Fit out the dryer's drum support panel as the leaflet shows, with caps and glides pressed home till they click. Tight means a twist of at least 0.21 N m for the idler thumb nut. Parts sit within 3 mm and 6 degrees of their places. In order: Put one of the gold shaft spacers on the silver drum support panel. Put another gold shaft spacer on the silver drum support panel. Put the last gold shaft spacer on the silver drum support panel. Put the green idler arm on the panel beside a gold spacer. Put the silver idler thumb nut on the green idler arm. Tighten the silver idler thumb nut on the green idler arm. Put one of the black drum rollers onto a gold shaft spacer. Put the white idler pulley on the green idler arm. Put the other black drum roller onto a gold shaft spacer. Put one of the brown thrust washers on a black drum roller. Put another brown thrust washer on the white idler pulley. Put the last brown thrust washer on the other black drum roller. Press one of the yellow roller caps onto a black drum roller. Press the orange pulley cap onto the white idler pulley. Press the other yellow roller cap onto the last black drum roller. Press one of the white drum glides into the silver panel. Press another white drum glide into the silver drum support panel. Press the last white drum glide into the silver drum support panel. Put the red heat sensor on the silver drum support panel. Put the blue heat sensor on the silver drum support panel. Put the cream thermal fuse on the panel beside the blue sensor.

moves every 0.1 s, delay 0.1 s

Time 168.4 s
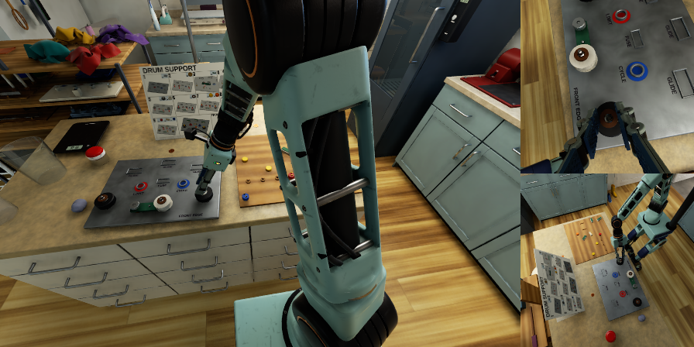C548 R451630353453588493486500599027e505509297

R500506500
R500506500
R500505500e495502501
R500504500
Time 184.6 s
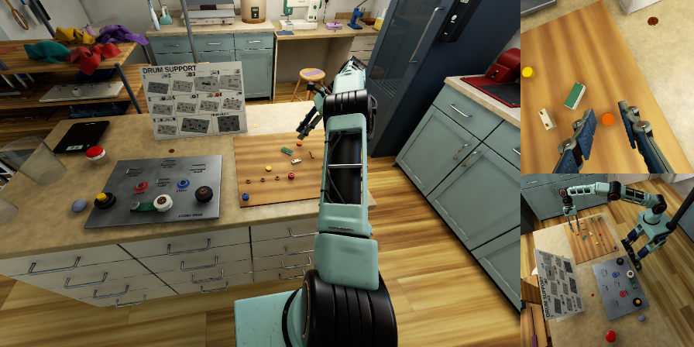C548 R541633428452588500499500600038e545561346

R500516497
R500518498
R500516499
R500512499
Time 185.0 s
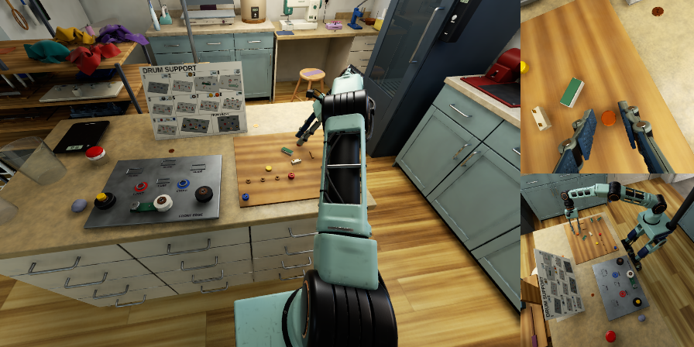C548 R541640427452588500499500600038e544561346

R500508499
R500504500
hold
hold
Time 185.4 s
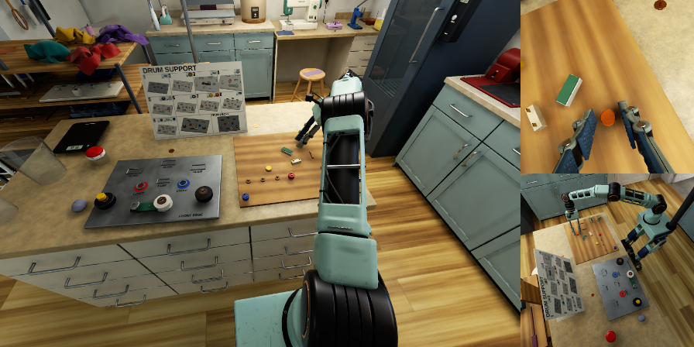C548 R541643427452588500499500600038e544563347

R500500500500501500477
hold
hold
hold
hold
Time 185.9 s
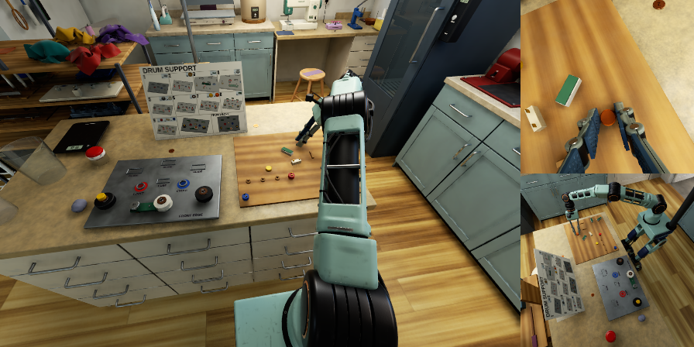C548 R541643427452588500500500600023e544562347

hold
hold
hold
R500490500
R497481498
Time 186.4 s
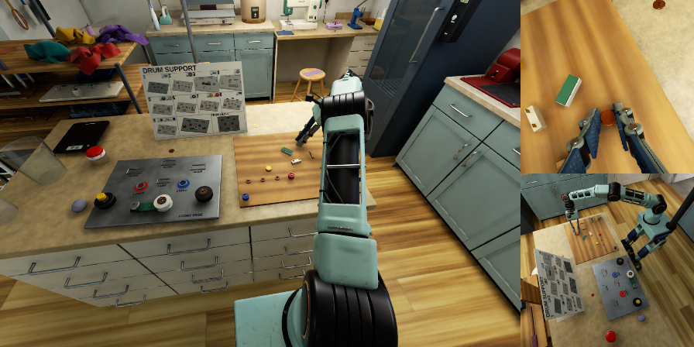C548 R541643427452588500500500600023e544562347

R485476490
R471478480e471457486
R461483473
R457489470
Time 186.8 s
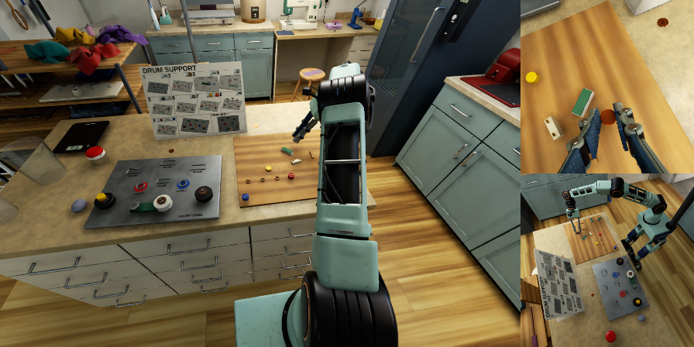C548 R535634422452588501500499600023e537550343

R457493469
R456495469
R456495470
R456495470
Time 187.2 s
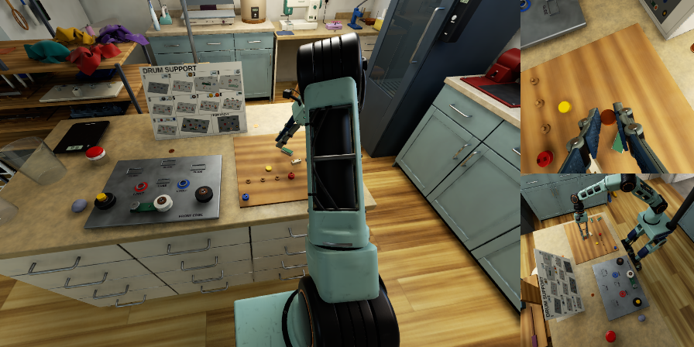C548 R515630409452588501500499600023e524533332

R455494469
R455494469
R456495470
R456495470
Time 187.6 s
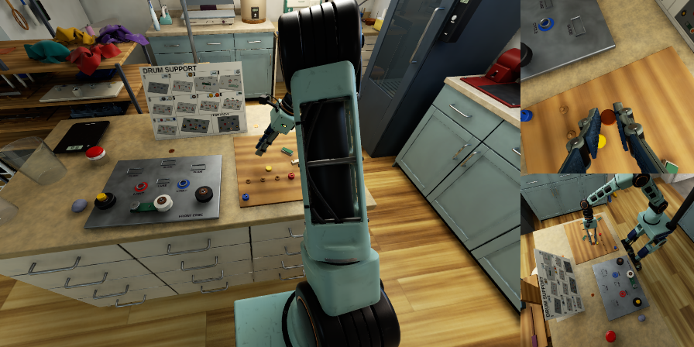C548 R496628395453588501500499600023e516522321

R456495470
R455495469
R456495470e486488475
R456494470
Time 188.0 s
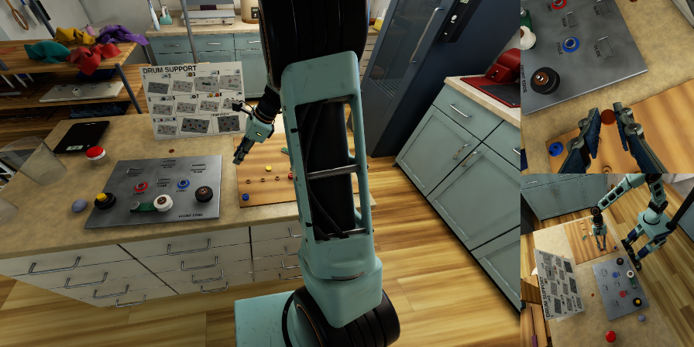C548 R474626380453588500500500600023e508513306

R456495470
R456495470
R456495469
R456495469500499500500
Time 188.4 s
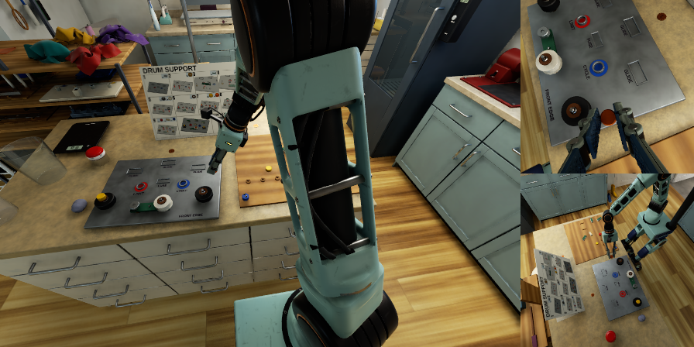C548 R454623366453588500500500600023e505509297

R456495470
R456495470
R458496471
R462497474
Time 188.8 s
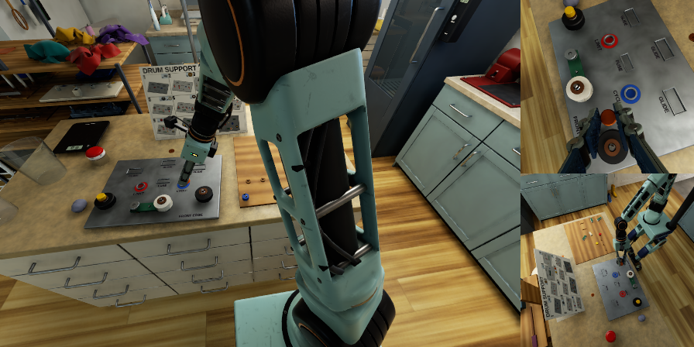C548 R437622354453588500499500600023e502508291

R467500478
R476504483
R486508490
R493509495
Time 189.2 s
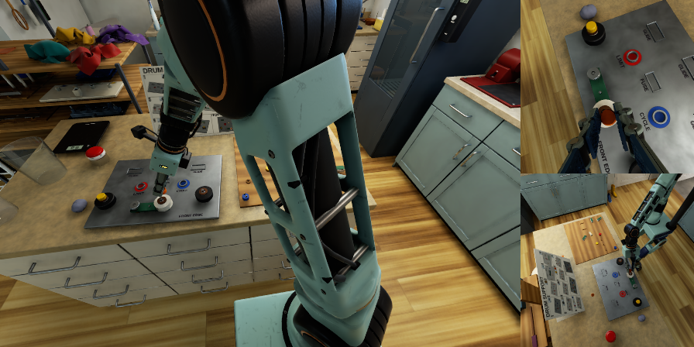C548 R423622344453588500499500600023e498508288

hold
R500501500
hold
hold
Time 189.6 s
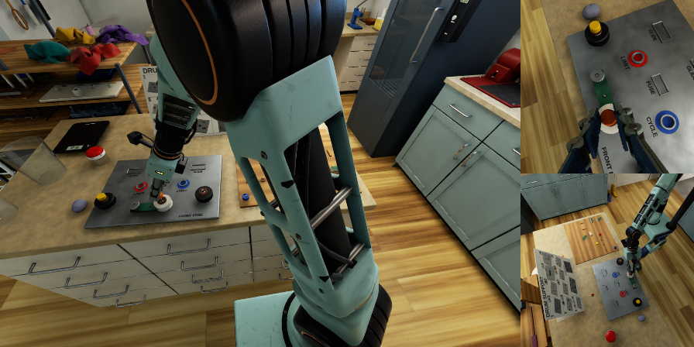C548 R421624343453588500499500600023e497509288

R500501500
R500503500
R500505500
R500506501
R500506500
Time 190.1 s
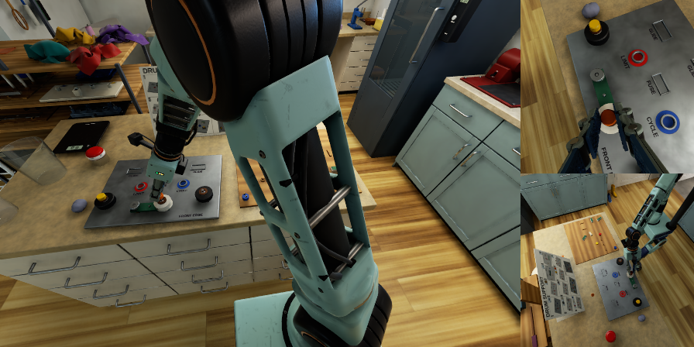C548 R421626343453588500499500600023e496510289

R500506500
R500506500
R500505500
R500505500
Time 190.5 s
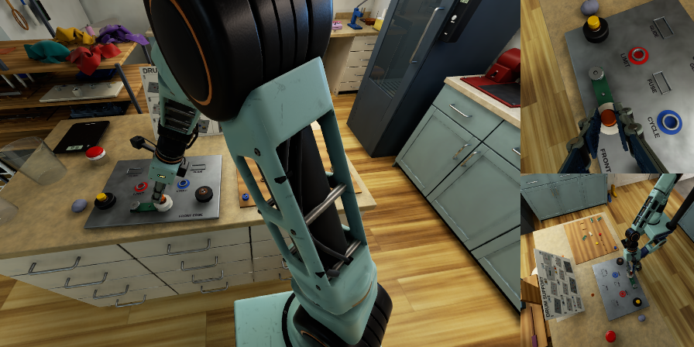C548 R421628343453588499499500600023e495510290

R500504500
R500504500
R500506500
R500507500
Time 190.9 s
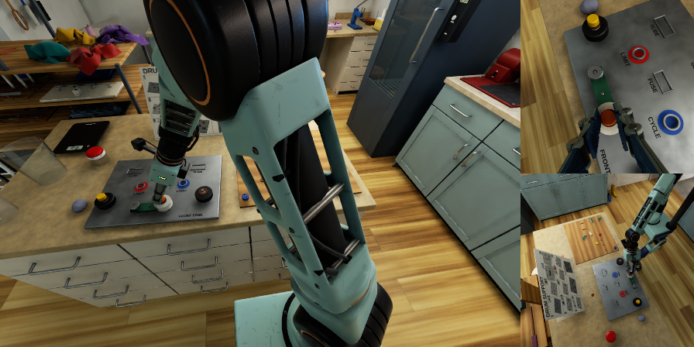C548 R421629343452588500499500600023e495510291

R499501500500500500500
R500500501
hold
hold
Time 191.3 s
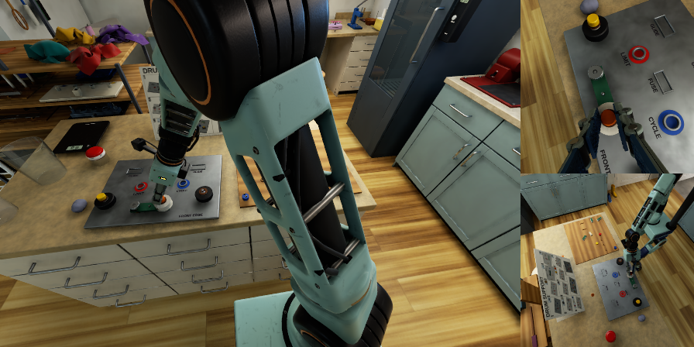C548 R421629343452588500499500600023e495510291

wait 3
R500498500500500499500
R500497500
hold
hold
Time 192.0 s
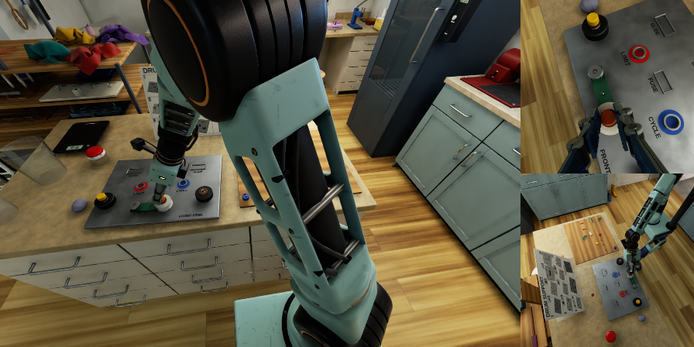C548 R421629343454589499499500600023e495510290

R501500500
hold
hold
hold
R500500500
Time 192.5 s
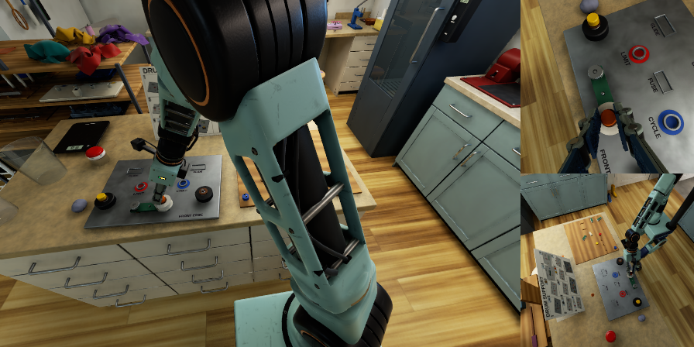C548 R421629343453588499499500600023e495510291

hold
hold
hold
R500500500500500500510
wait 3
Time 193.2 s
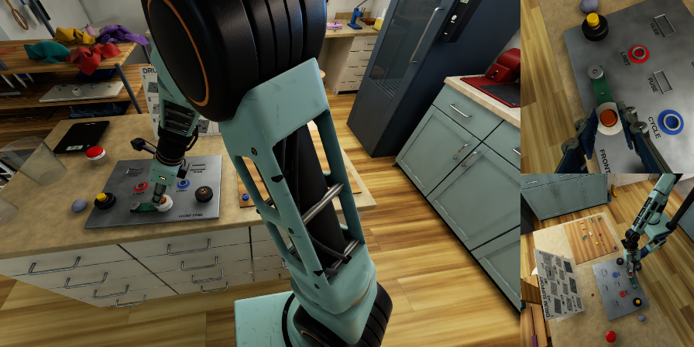C548 R421629343453588500499500600033e495510291

R500496500
R501483500
R505471502500500499505
R519473510
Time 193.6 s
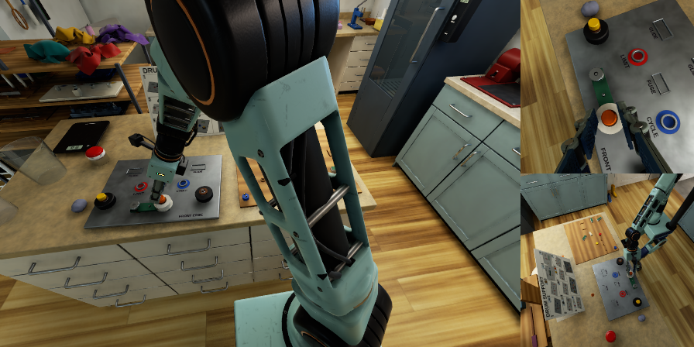C548 R421624343453588500499500600033e496509289

R533483519
R543494524
R546501525
R546504525
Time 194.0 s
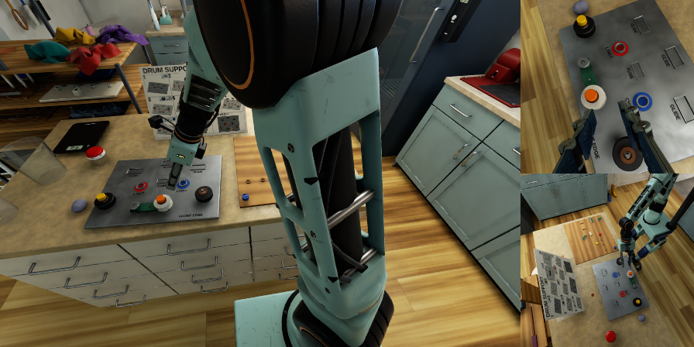C548 R437618352454589500499500600038e503507288

R547505526
R548505526500500500500
R546505525
R547505526500500500500
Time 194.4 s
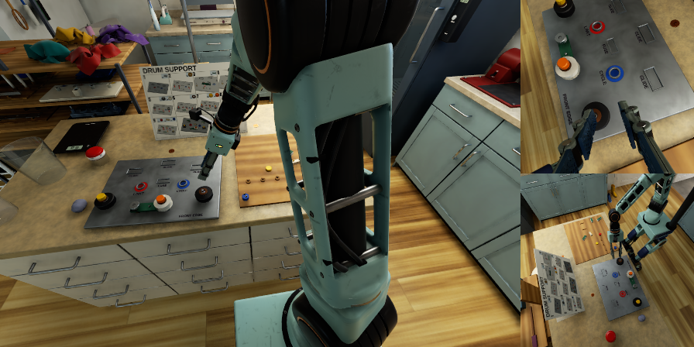C548 R457620363453588500499500600038e508507293

R547505526
R546506525
R546505525
R548505526
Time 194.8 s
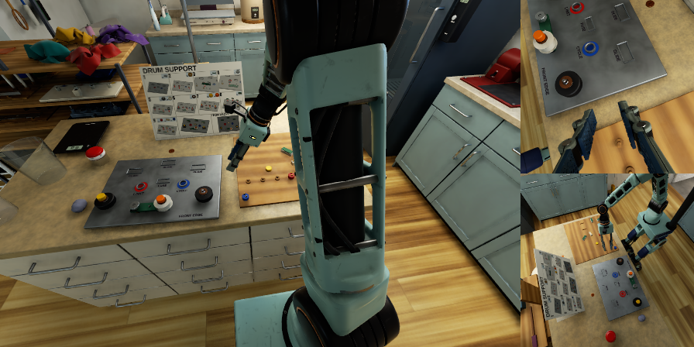C548 R478622374453588499499500600038e512510302

R546505525e507512523
R544506524
R539507522
R532509517
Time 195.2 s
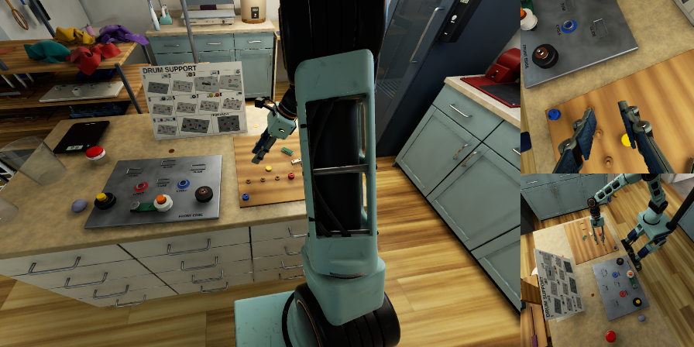C548 R498624385453588499499500600038e516515312

R524511513
R513510507
R505509503
R501505501
